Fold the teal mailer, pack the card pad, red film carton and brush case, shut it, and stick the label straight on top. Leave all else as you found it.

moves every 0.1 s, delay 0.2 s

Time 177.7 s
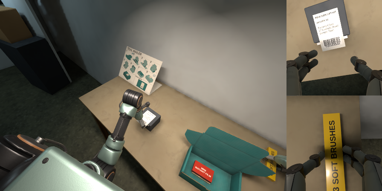C546 R677682301525593528576500435039t500471646i512527647m488526647e608612228 L493653349507598516551510415074t500546646i512455646m488455647e459632275

Rt500511497i500492498m500494498
Rt500513497i500490498m500491498
hold
R499493499t500511497m500490498
R499485499
R500472500t500507498i500493498m500493498
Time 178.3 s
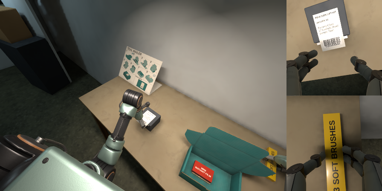C546 R677682301524593528576500435035t500474645i512525646m488526646e608612228 L493653349507598516551510415074t500546646i512455646m488455647e459632275

R499462500
R499457499
R498458497499499499500t500508498
R494468490496496497500t500510497i500493498
R488479479492493494500t500511497i500492498m500492498
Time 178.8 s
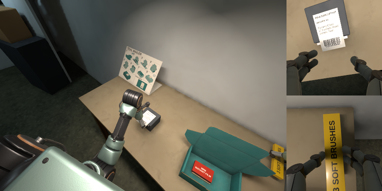C546 R677668300525593528576500435035t500473645i512525646m488525646e610611224 L493653349507598516551510415074t500546646i512455646m488455647e459632275

R482489466491492493500t500512497i500491498m500491498
R477494457491492493500
R475498452491492494500
R474499453491493494500
R472499454490492495500
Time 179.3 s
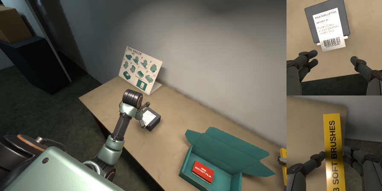C546 R670658287531593520582485444035t500473645i512525646m488525646e611613208 L493653349507598516551510415074t500546646i512455646m488455647e459631275

R472499456488491496500
R472500458487491497500
R470500458486490498500
R467495461486488500500
R464489466487487502500
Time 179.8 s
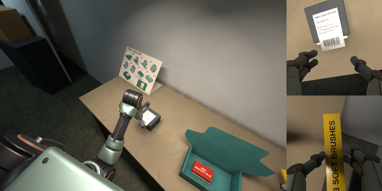C546 R657658264538592507587467462035t500473645i512525646m488525646e613605183 L493653349507598516551510415074t500546646i512455646m488455647e459632275

R459482473488487504500
R457478482489488505500
R455476492489487506500
R454476500489486506500
R456481511494482509500
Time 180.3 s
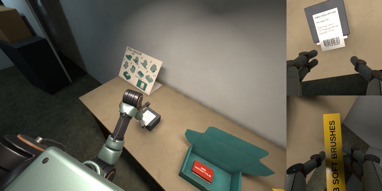C546 R637652247535594495593465491035t500473645i512525646m488525646e620586172 L493653349507598516551510415074t500546646i512455646m488455647e459632276

R459488520499478512500
R461493528504475513500
R462496533508475513500
R463497535510475512500t500509498i500492498m500492499
R463498535511474512500t500507498i500494498m500494499
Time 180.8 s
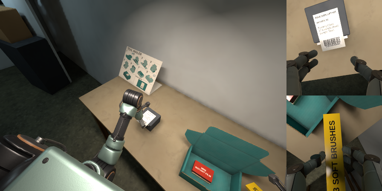C546 R614644254520598498594481528035t500473645i512525646m488525646e608607179 L494653349507598516551510415074t500546646i512455646m488455647e459632275

R465502533509475513500
R469507531506478513500
R472514529505480513500
R474520528505481513500
R476525526506482512500
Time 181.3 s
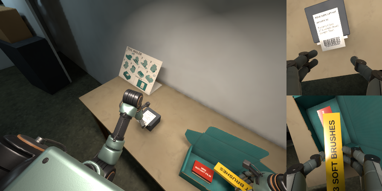C546 R596645273493598517576494565035t500473645i512525646m488525647e592624192 L494653349507598516551510415074t500546646i512455646m488455647e459632275

R478525524507483511500
R486515514505490506500t500509498i500493499m500493498
R494505505502496502500t500510497i500492498m500492498
Rt500509498i500493499m500493498
Rt500508498i500494498m500494498
